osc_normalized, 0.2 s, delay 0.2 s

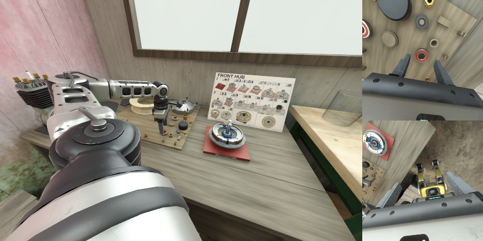R 341 25 488, 0 0 -100, 0 -100 0, 110. L 263 563 55, 0 1 -100, -63 -78 0, 58. Base. Head 60 35. Camera 85 76 449, 42 71 -57, 86 -51 0

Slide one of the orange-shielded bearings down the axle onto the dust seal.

[0.000, 0.000, 0.000, 0.000, 0.000, 0.000, -1.00, 0.004, 0.003, -0.067, 0.000, 0.000, 0.000, -0.05, 0.000, 0.000, 0.000, 0.000, 0.000]
